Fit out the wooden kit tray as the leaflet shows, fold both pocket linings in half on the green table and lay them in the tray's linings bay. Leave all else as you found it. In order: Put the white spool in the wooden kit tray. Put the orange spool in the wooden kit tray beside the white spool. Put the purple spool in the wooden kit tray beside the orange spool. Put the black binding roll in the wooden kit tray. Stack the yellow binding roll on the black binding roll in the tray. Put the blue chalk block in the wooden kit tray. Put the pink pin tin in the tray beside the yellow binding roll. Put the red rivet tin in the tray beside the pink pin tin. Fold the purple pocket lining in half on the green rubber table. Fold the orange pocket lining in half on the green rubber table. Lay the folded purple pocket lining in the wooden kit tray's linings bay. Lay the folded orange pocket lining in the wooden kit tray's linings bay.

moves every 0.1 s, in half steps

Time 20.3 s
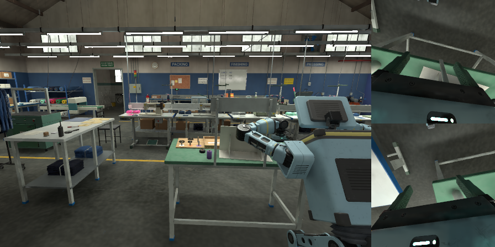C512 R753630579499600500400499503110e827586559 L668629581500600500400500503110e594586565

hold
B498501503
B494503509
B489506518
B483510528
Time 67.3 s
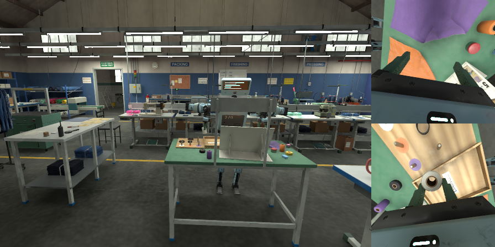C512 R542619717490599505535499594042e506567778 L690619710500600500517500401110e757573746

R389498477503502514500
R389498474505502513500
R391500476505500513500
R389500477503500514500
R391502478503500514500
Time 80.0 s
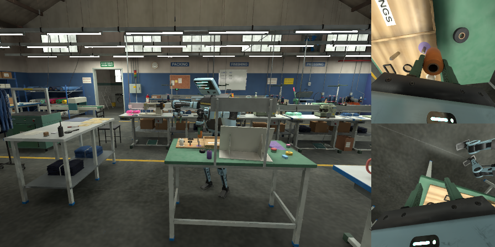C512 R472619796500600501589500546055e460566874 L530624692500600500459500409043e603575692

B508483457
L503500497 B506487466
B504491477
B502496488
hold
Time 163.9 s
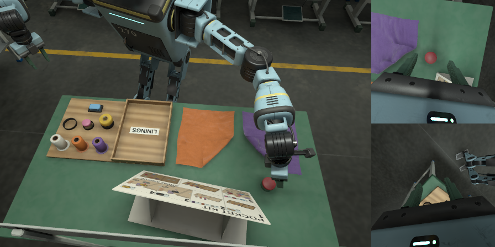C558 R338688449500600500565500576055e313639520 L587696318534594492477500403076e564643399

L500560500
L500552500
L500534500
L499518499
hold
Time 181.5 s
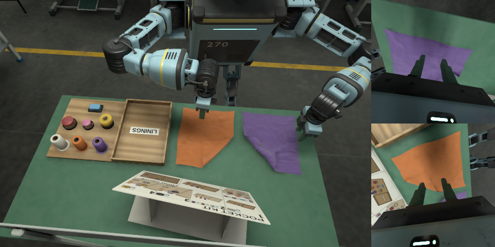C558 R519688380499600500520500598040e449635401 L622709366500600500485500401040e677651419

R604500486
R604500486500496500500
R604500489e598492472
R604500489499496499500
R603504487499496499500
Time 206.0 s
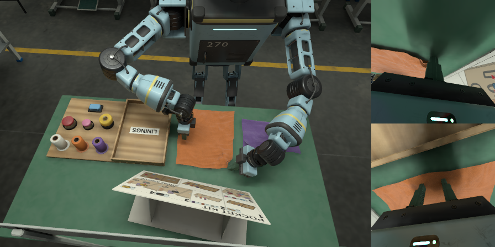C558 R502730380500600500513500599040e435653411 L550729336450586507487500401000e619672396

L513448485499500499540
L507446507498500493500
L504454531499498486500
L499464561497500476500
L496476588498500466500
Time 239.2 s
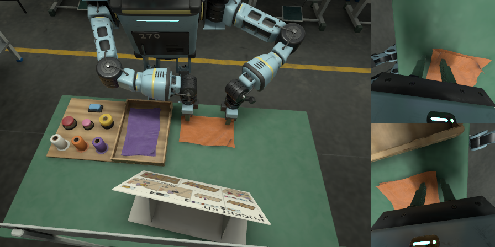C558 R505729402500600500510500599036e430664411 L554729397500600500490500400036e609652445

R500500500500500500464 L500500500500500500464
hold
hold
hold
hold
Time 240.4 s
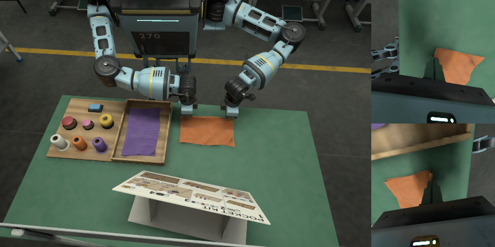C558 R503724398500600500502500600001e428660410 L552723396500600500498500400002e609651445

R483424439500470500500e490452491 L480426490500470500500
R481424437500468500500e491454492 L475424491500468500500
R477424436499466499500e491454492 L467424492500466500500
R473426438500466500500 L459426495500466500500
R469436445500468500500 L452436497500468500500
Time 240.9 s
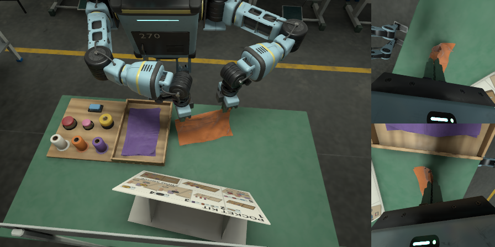C558 R498705382500600500475500597001e426648408 L546705394500600500525500403002e606644440

R468448455500470500500 L452448500501470501500
R474462463497474500500 L459462504501474501500
R481474470499476501500 L465474506500476500500e483484480
R483476468499470501500 L457476512500470500500e479482476
R478472464500462500500 L444472517500462500500e467480468
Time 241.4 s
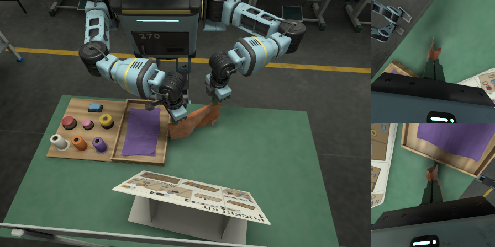C558 R491693371500600500448500586001e424643407 L533693396500600500552500415002e600639433

R475470462500458500500 L432472519500458500500e461480462
R472472462499456499500 L424474518501456501500
R471480466500454500500 L419478518501456501500
R469478469499456501500 L415476517500456500500
R469480475497456500500 L409482518500454500500
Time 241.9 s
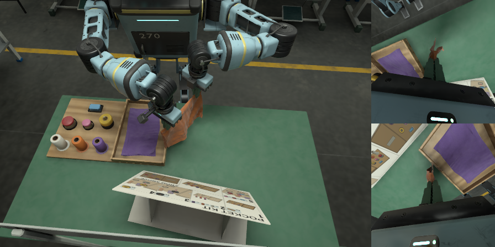C558 R483686361500600501419499558001e423639407 L512685401500600500581500441002e586634421

R469482478497456500500 L405484516501454501500e420478455
R469484480500456500500 L402484514500456503500e413474459
R471484482500456500500 L401484511499456501500e413472465
R472484486499458501500 L408486509500458500500e413480471
R477486490499464501500 L418486507501464501500e422484479
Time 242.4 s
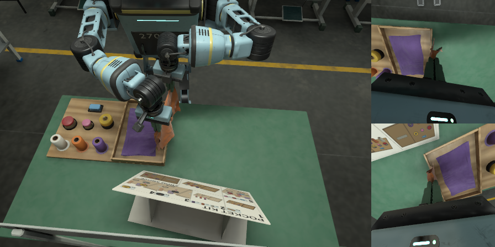C558 R475682356500600501402500522001e419636407 L486681404500600499598500479002e562628410

R485490492497474500500 L439490505501474501500
R491494495499484499500 L463494502501482501500
R496496496500492500500 L485498502
hold
hold
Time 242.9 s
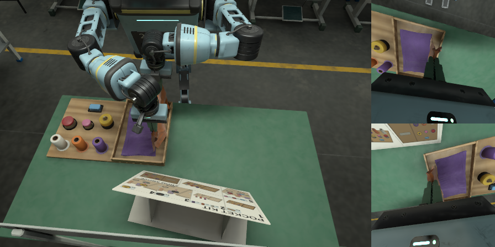C558 R473680356500600501400500507001e418636407 L477679404499600499600501493002e553626408

R500500497497500500500
hold
hold
hold
hold
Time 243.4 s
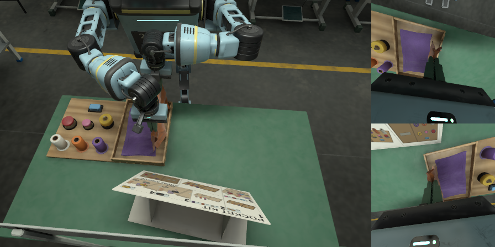C558 R473680356500600501400500507001e417636407 L477679404499600499600501493002e553626408

hold
hold
hold
hold
hold
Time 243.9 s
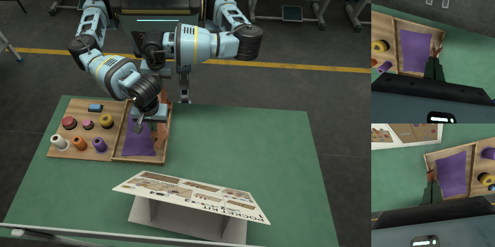C558 R473680356500600501400500507001e417636407 L477679404499600499600501493002e553626408

hold
hold
hold
hold
R501512499 L500512503
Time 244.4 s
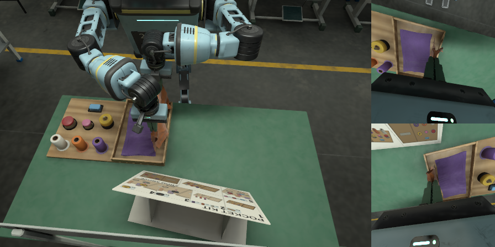C558 R473680356500600501400500507001e417636407 L477679404499600499600501493002e553626408

R499526499 L499526504
R492546500e484518497 L493546505
R482562500e473526497 L485564505
R467570500e459534498 L469570507
R453566501 L455566508
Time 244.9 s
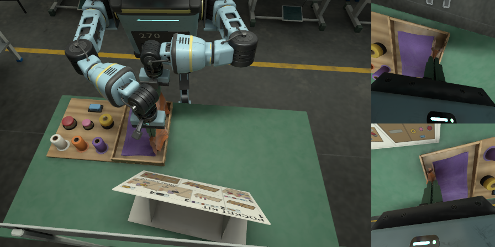C558 R469692356500600501400500507001e412642406 L473692405499600499600500493002e549633407

R442560502 L442560507
R435556501 L437556508
R435554501 L437556510
R438556500 L438556509
R442554499 L442556507
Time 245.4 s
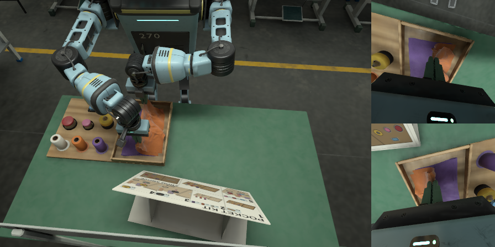C558 R453708358500600501400500507001e396650408 L456707406500600499600500493002e532642405

R445554499 L447556508e444530506
R449554500 L451554510
R452552500e465518512 L455552511
R464538498497500500500 L466540507501500501500
R479524497 L479528505
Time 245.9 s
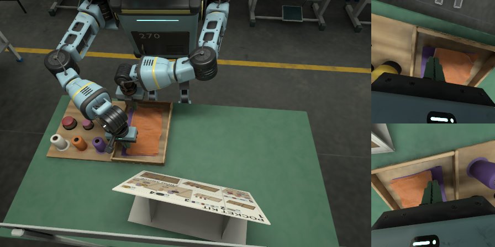C558 R440721359500600501400500507001e386656411 L444720406500600499600500493002e519650408

R490512496 L490516508
hold
R501500496
hold
R500500500500500500500 L500500500500500500500
hold
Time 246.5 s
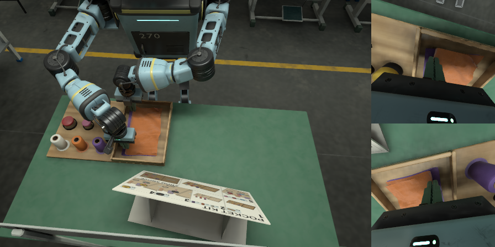C558 R439722359500600502400500507001e385657412 L442721407499600498600500493002e517651408

hold
hold
R500500500 L500500500500500500500
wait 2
R501500499500500500500
R501500499500500500522 L503502500500500500522
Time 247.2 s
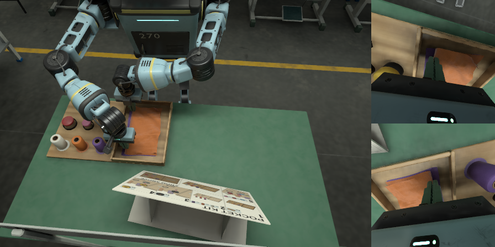C558 R438722360500600502400500507001e385657412 L442721406499600498600500494002e517650408

R503500500
hold
L501500499
hold
R501494499 L501494501503502500500
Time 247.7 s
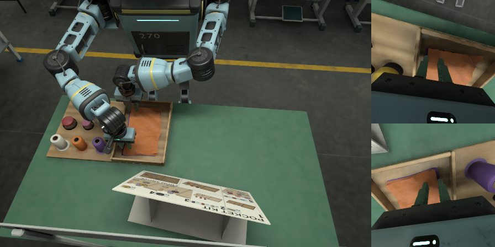C558 R438722359500600502400500507023e385657412 L442721407499600498600500494024e517651408

R503482494497500500500 L504484504
R503462494 L503464503503500500500
R501440499 L503442503
R500420503 L500422503
R499406504 L500408503e504446498
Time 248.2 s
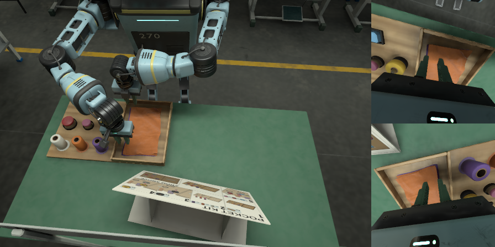C558 R439707359500600500400500507023e384651412 L443707408499600500600501493024e519645407

R500402506 L500402506e501440501
R502402507 L500402508
R500406508e499450501 L499408507
R500418508e497456503 L500420506
R500436506e501466501 L499436504
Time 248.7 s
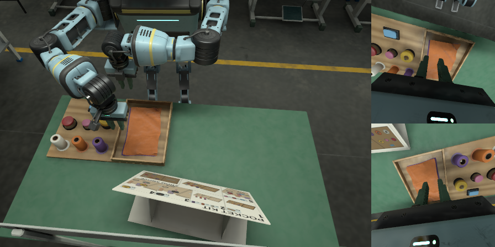C558 R439684360500600500400500507023e383638412 L443684409499600500600501493024e519631408

R500460506 L500458506
R500478503 L500478503
R500494500 L500494500
hold
hold
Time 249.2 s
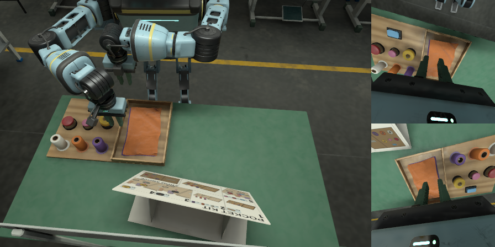C558 R439679361499600500400499507023e383636412 L443678410499600500600501493024e519628409

L500502500500500500476
R500500500 L505512497
L514526494
L528548490
L539566484
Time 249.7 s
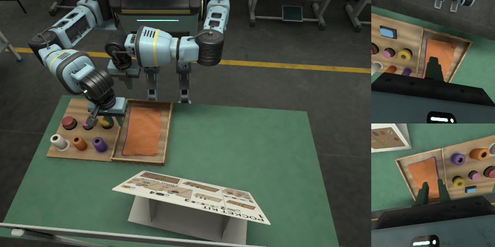C558 R439678361500600500400500507023e383636412 L446684409500600500600500493000e522631408

L547582481e546542488
L551590479e549542490
L553594480e549546493
L549588482e544546496
L538582488e533542500
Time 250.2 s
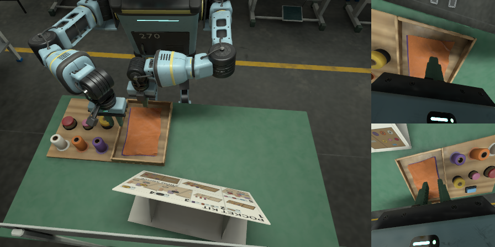C558 R439678361500600500400500507023e383636412 L459708403500600500600500493000e535643405

L527570494
L517562502
L515556508
L515536513
L519518517
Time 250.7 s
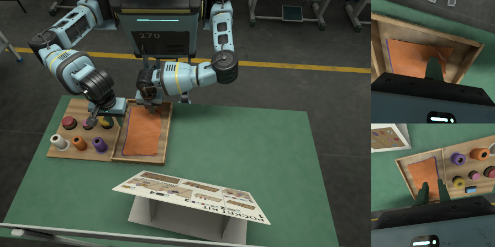C558 R439679361499600500400499507023e383636412 L465724405500600500600500493000e539652406

L522506520
L522504520
L522504520
L519504520
L514504515
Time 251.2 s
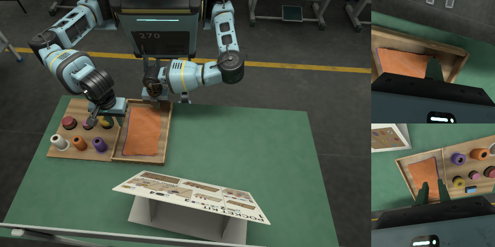C558 R439679361500600500400499507023e384635412 L471725410499600500600500493000e545653406

L507506507
hold
L500500500
L500488500
L500474500e500478497
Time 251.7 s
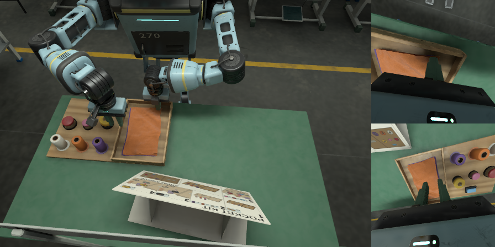C558 R439679361499600500400499507023e383635412 L471724411500600500600500493000e546653406

L499450499
L497430497500500500524
L495416493
L491408492
L488400489e493438502
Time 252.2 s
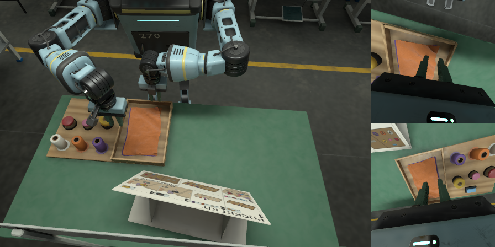C558 R439678361499600500400499507023e383636412 L470705409499600499600501493024e546642406

L488400489
L488406489
L490420491
L492440490
L494464495
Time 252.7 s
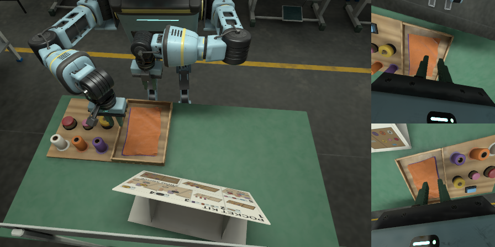C558 R439679361499600500400499507023e384635412 L467681407499600500600501493024e544629407

L497484497
hold
hold
hold
hold
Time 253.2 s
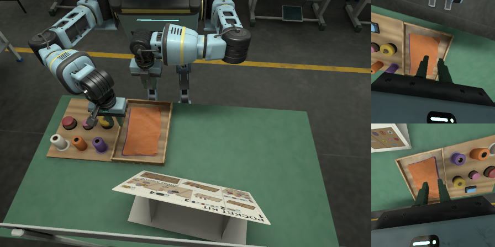C558 R439679361499600500400499507023e384635412 L467680406499600500600501493024e544628407

hold
hold
hold
hold
hold
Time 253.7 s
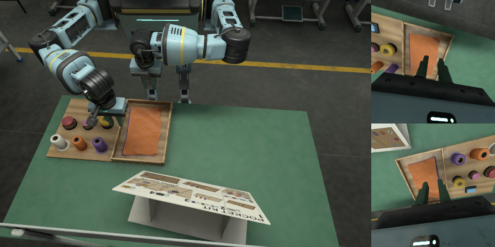C558 R439679361499600500400499507023e384635412 L467680406499600500600501493024e544628407

done
